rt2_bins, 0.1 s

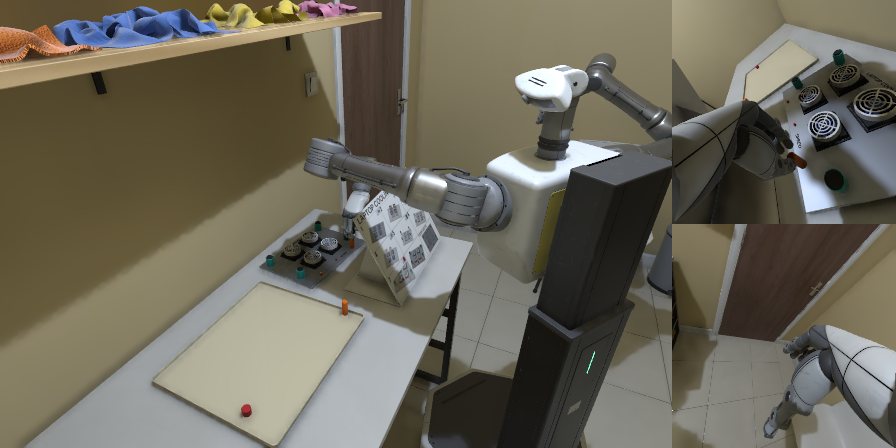R 427 -523 362, 0 0 -100, 100 0 0, 104, tips 9 -10 133, 25 112 135, 7 113 135, -11 113 131. L 561 264 76, 0 0 -100, 63 -77 0, 15, tips 16 -36 135, 26 -66 135, 7 -68 136, -11 -43 71. Base. Camera -539 856 819, 78 -38 -49, -46 -89 -5

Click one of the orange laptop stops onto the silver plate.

0 128 128 128 128 128 128 0 128 128 128 128 128 128 128 128 128 128 128 128 128 128 128 128 128 128 241 128 127 128 128 129 128 128 129 128 128 128 128 128 128 128
